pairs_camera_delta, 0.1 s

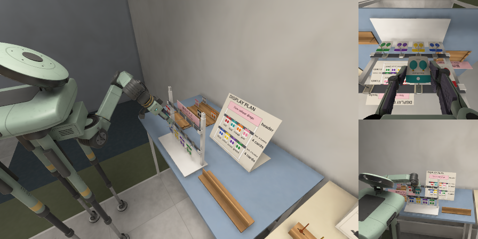R -62 -9 850, 53 48 70, -49 -50 72, 51. Base. Camera 747, -7 -80 -60

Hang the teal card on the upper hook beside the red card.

position x=+2 y=-5 z=-1 rotation rx=+0.0 ry=+0.0 rz=-0.1 grip=-6 | base forward=+0 left=+0 turn_left=+0.0
